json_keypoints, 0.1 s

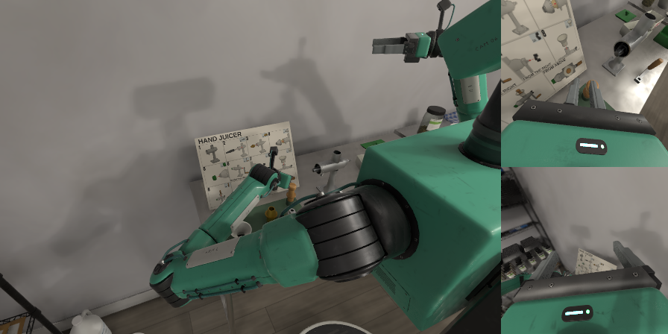R 495 -167 618, 67 73 -10, 73 -68 -5, 110. L 556 69 158, 49 -65 -57, -80 -60 0, 20. Base. Camera -122 471 796, 74 -29 -60, -37 -93 -1
{"right": {"points": [414.5, -255.1, 629.9, 447.9, -123.1, 620.8, 542.9, -211.6, 614.2]}, "left": {"points": [496.8, 147.6, 226.6, 540.3, 57.2, 157.9, 572.0, 81.1, 158.0]}, "base": [0.0, 0.0, 0.000]}

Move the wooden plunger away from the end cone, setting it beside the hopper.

{"right": {"points": [415.2, -255.8, 629.4, 448.7, -123.8, 620.4, 543.6, -212.4, 613.8]}, "left": {"points": [475.4, 151.0, 216.7, 501.0, 48.1, 147.8, 565.5, 94.9, 148.0]}, "base": [-0.2, 0.2, 0.000]}
